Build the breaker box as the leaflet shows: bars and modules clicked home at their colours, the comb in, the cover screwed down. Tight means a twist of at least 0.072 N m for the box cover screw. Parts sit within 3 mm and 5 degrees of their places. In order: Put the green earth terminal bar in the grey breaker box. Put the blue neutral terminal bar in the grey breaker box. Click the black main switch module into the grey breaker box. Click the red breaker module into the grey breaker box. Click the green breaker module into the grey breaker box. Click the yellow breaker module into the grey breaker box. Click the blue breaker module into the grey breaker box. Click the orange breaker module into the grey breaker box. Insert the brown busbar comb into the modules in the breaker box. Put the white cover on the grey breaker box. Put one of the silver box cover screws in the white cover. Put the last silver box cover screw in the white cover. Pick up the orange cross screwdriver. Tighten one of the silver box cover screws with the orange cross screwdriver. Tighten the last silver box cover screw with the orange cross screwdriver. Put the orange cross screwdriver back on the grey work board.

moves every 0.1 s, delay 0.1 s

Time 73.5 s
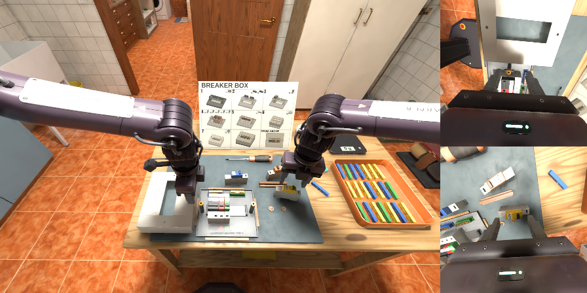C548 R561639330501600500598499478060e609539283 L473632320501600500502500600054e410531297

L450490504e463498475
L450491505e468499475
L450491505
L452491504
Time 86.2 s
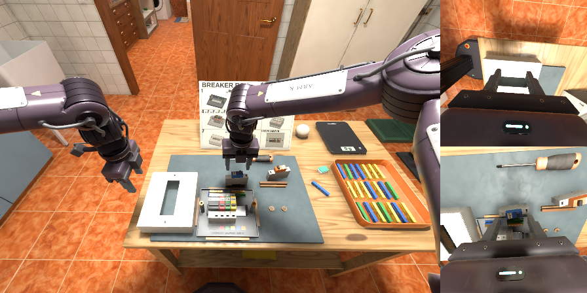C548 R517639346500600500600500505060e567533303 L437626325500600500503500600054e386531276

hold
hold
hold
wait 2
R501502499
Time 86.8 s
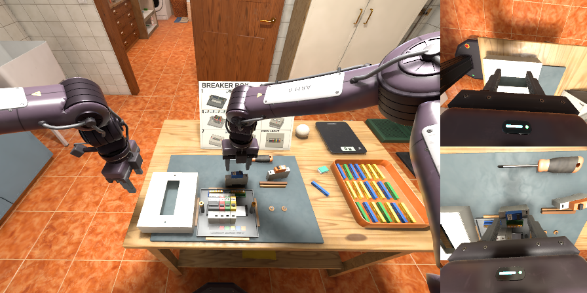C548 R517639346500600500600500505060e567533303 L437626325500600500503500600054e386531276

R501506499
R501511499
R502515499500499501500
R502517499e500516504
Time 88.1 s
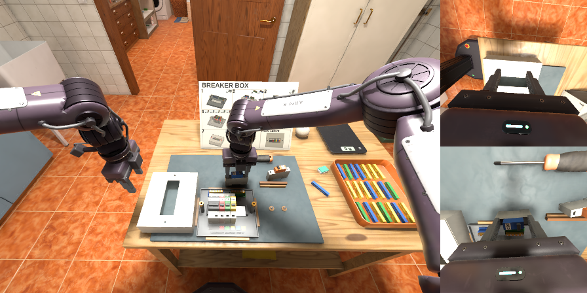C548 R517650346500600500600500506060e567541305 L437626325500600500503500600054e386531276

hold
R501499499500500500460
R501500499500500500490
R501500499500500500490
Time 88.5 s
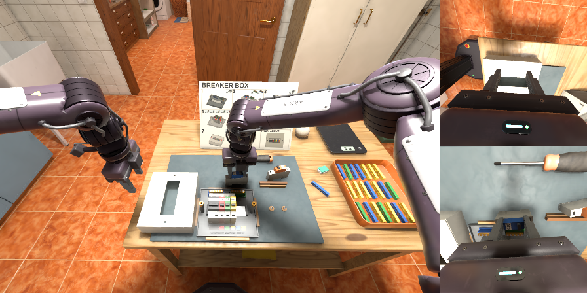C548 R517650347500600500600500506042e567541305 L437626325500600500503500600054e386531276

R501500498500500500490
hold
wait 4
R501494498500501500500
R501487497500503500500
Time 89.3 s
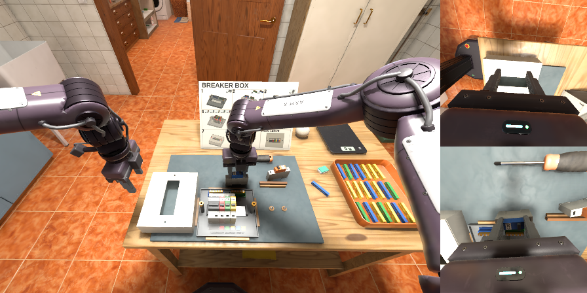C548 R517649346500600500600500505042e568541305 L437626325500600500503500600054e386531276

R501477494500509500500
R502471487500517500500
R503471482500526500500
R503476479500532500500
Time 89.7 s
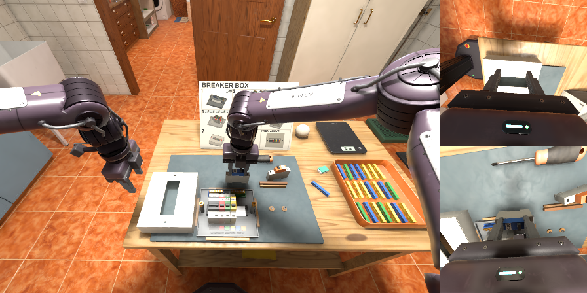C548 R517638341500600500598500480042e574536303 L437626325500600500503500600054e386531276

R502482478500535500500
R502486477499536500500e513499496
R503489476499536500500
R503490476500536500500
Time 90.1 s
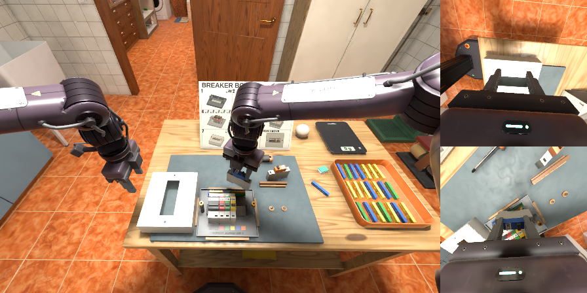C548 R518632333500600500578501437042e580536301 L437626325500600500503500600054e386531276

R503492476500536500500e507495496
R502494476500536500500e505492496
R502500477500534500500e505500498
R502508479500531500500e503500499
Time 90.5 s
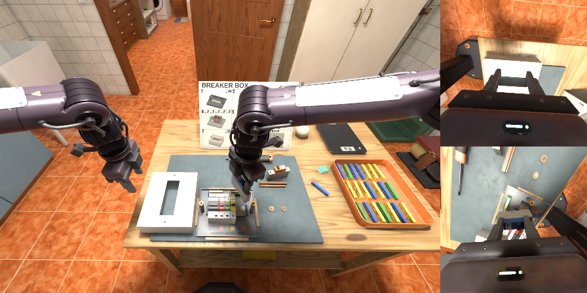C548 R518630322500600501528501404042e584535299 L437626325500600500503500600054e386531276

R503520484499525500500e499505502
R502527488499518500500e498514505
R501524492500510500500e499514505
R501515496500504500500
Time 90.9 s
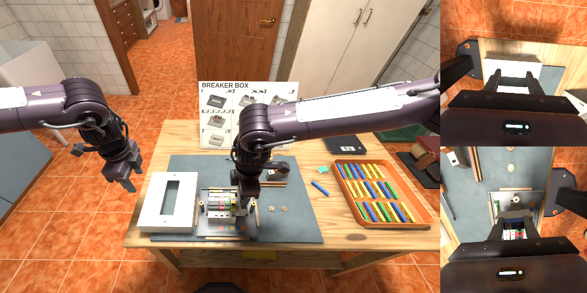C548 R519639317500600500501500400042e583538300 L437625325500600500503500600054e386531276

R501507498
hold
R500499499501500501500
hold
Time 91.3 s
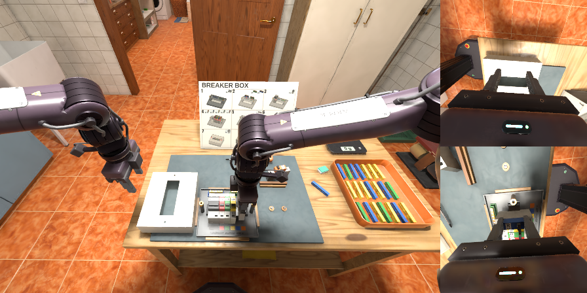C548 R519642317500600500499500400042e583540301 L437626325500600500503500600054e386531276

hold
hold
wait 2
R500502499499500500500
R499505500497501499500
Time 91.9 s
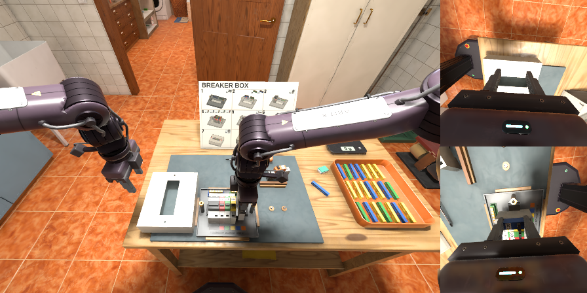C548 R519642317500600500498500400042e583540301 L437626325500600500503500600054e386531276

R499508501497501499500
R498509501497500500500
R498508501497500500500
R499506500497500500500
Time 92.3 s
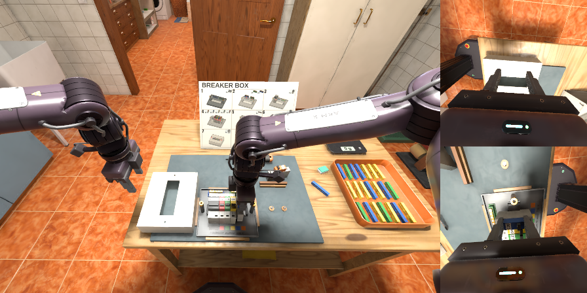C548 R518646317501600495498495400042e580543303 L437626325500600500503500600054e386531276

R499503498
R499501496
R500500495503500500500
R500501495505500500500
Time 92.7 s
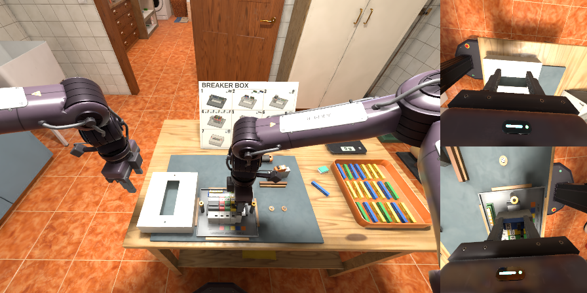C548 R517647317501600494498494400042e580544303 L437626325500600500503500600054e386531276

R500502496504500500500
R500504497502500501500
R501506498501500501500
R501507498
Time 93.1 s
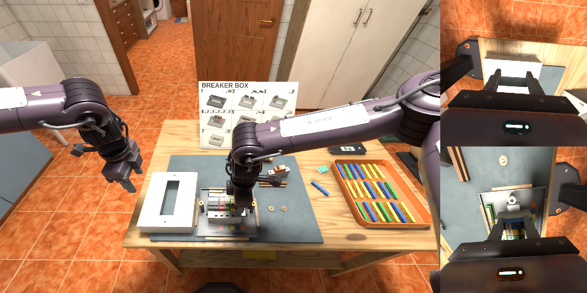C548 R517648316501600500498500400042e580544303 L437626325500600500503500600054e386531277

hold
hold
R501501499500500500500
R501498499
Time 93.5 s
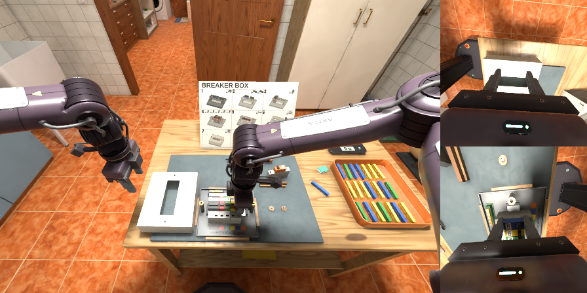C548 R517649316501600500498500400042e580544303 L437626325500600500503500600054e386531277

R501497499
hold
hold
R501499498
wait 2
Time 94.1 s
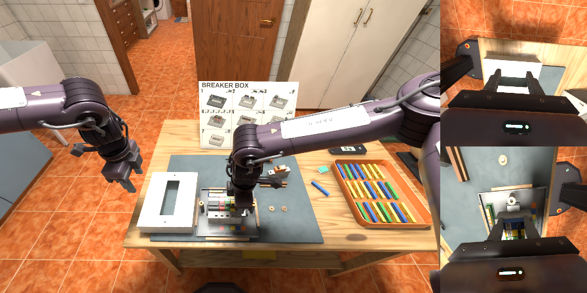C548 R517649316501600500498500400042e580544303 L437626325500600500503500600054e386531276

hold
R501499498500500500514
R501499498500500500512
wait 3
R501500500
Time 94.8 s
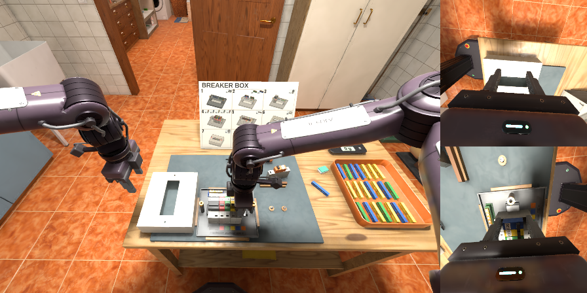C548 R517648316501600500498500400054e580544303 L437626325500600500503500600054e386531276

hold
hold
hold
R502492499500499500500
R503485501500497500506
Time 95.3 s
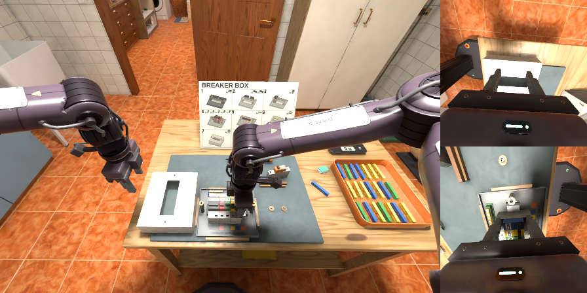C548 R517647316501600500498500400054e580543303 L437626325500600500503500600054e386531276

R509480506500491500500
R515479511500483500500
R521484517500474501500
R527492521500468500500
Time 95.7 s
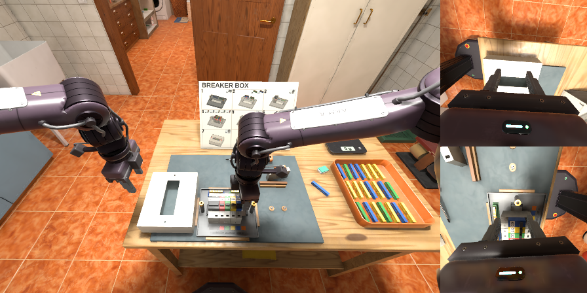C548 R523639321501600500524500403060e586538299 L437626325500600500503500600054e386531276

R530496523500465500500e509488492
R530497523500464500500
R529497523500464500500
R529497523500464500500
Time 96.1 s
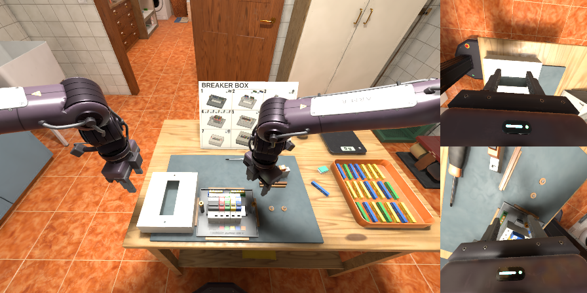C548 R536638332501600500570500429060e590533295 L437626325500600500503500600054e386531276

R530497523500463500500e511503495
R530497524500463500500e512510497
R530498523500464500500e509510498
R529498522500464500500e506508499
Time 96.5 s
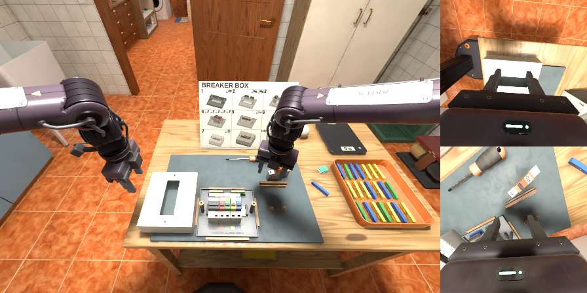C548 R547637341500600500596500470060e595535293 L437626325500600500503500600054e386531276

R526500520500468500500e503507500
R521502517501473500500e501508502
R514504510501483500500e499508503
R507504504500492500500
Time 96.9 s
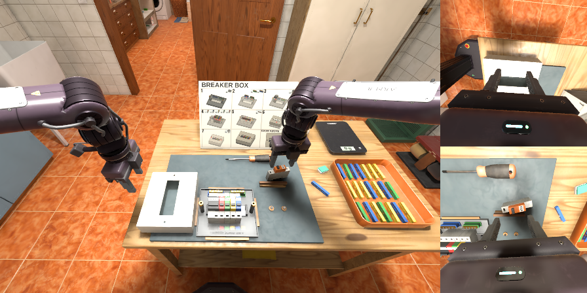C548 R558638350500600500599500516060e597538293 L437625325500600500503500600054e386531276

R502503500500497500500
hold
hold
hold
